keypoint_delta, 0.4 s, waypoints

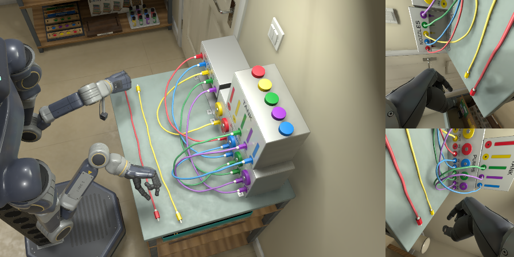R -66 1223 431, 36 65 -67, 88 0 48, 7, tips 15 31 124, 15 62 125, 6 44 75, -10 40 66, -22 39 60. L -223 1246 929, -16 66 74, -97 3 -23, 7, tips 15 -31 125, 15 -62 125, 6 -43 74, -10 -40 66, -22 -39 60. Base. Camera 2194, 5 87 50, 100 -6 0

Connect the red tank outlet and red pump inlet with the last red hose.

R524580499454498488467498479t500500500i500500500m500500500r500500500l500500500 L519558515476496494474497499t500500500i500499500m500500500r500500500l500500500 B500500500
